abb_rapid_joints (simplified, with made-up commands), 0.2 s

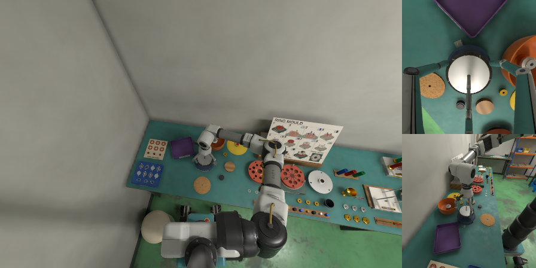R joints 69 27 -95 86 -109 74 -54, 479 -32 78, 0 0 -100, 45 -89 0, 111, tips 0 -62 199, 54 31 199, -53 30 199. Torso joints 489. Base. Camera 44 -7 1227, 48 0 -88, -1 -100 0
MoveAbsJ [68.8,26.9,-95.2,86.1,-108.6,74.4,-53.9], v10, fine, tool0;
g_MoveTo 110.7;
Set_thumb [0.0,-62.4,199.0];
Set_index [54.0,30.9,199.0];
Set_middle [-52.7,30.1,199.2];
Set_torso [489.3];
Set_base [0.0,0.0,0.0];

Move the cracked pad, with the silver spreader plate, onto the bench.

MoveAbsJ [68.8,26.9,-95.2,86.2,-108.6,74.4,-54.0], v10, fine, tool0;
g_MoveTo 93.9;
Set_thumb [0.0,-47.7,199.0];
Set_index [37.5,21.6,199.3];
Set_middle [-36.7,21.1,199.3];
Set_base [-0.1,-0.1,0.0];
